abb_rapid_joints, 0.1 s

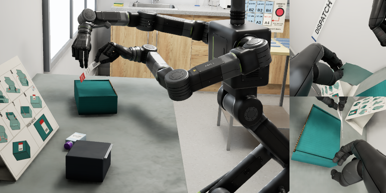R joints 102 30 -97 45 128 -73 -60, 642 -214 990, -1 0 -100, 33 94 -1, 16, tips 15 32 123, 23 63 125, 6 63 124, -10 40 65, -21 39 59. L joints 73 3 -78 92 -26 -92 70, 607 -54 1045, 82 21 -54, -55 4 -83, 0, tips 14 -40 124, 23 -52 124, 6 -51 125, -10 -43 56, -22 -42 51. Torso joints 253. Base. Camera 893 1793 1490, -25 -92 -30, -97 24 4
T_ROB_R: MoveAbsJ [102.4,30.3,-96.7,44.9,128.2,-73.5,-60.1], vmax, fine, tool0;
T_ROB_R: g_MoveTo 15.9;
T_ROB_R: Set_thumb [15.2,32.4,122.9];
T_ROB_R: Set_index [23.3,63.1,124.6];
T_ROB_R: Set_middle [6.1,63.5,124.2];
T_ROB_R: Set_ring [-10.1,40.2,65.3];
T_ROB_R: Set_little [-21.3,39.5,59.0];
T_ROB_L: MoveAbsJ [73.0,2.8,-77.6,92.3,-26.2,-92.4,69.8], vmax, fine, tool0;
T_ROB_L: g_MoveTo 0.0;
T_ROB_L: Set_thumb [14.1,-40.2,123.6];
T_ROB_L: Set_index [23.1,-52.1,124.4];
T_ROB_L: Set_middle [5.8,-51.2,125.2];
T_ROB_L: Set_ring [-10.4,-42.7,55.9];
T_ROB_L: Set_little [-21.9,-41.8,50.8];
Set_torso [252.6];
Set_base [0.0,0.0,0.0];

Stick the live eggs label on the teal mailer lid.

T_ROB_R: MoveAbsJ [102.3,29.8,-96.8,44.4,128.0,-73.2,-60.2], vmax, fine, tool0;
T_ROB_R: g_MoveTo 24.3;
T_ROB_R: Set_thumb [14.4,26.9,124.0];
T_ROB_R: Set_index [23.6,66.0,125.2];
T_ROB_R: Set_middle [6.5,66.3,124.9];
T_ROB_R: Set_ring [-10.2,40.3,66.0];
T_ROB_R: Set_little [-21.0,39.5,60.1];
T_ROB_L: MoveAbsJ [73.8,-2.9,-80.1,85.8,-26.4,-94.7,72.2], vmax, fine, tool0;
T_ROB_L: Set_thumb [12.8,-47.3,121.2];
T_ROB_L: Set_index [22.2,-48.0,122.8];
T_ROB_L: Set_middle [5.5,-46.6,122.9];
T_ROB_L: Set_ring [-10.6,-43.0,55.7];
T_ROB_L: Set_little [-21.1,-41.0,51.4];
